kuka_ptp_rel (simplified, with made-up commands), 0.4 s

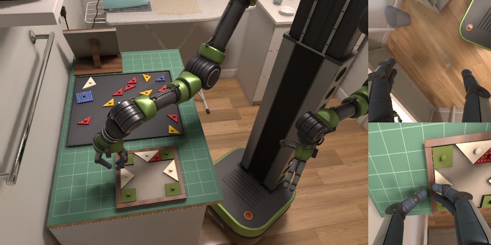R joints -9 31 70 -25 -69 -139, 708 -169 83, 0 0 -100, -86 50 0, 10, tips 0 -14 146, 12 13 147, -12 13 147. L joints -10 -43 135 0 -109 28, 213 240 21, 36 24 -90, -89 -20 -41, 126, tips 0 75 145, 12 -74 147, -12 -74 147. Torso joints 658. Base. Camera 895 369 870, -47 -50 -73, -76 64 5

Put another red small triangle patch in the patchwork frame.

R: PTP_REL {A1 9.67, A2 -0.75, A3 1.14, A4 -0.57, A5 -1.03, A6 0.83}
R: GRIP(10.4)
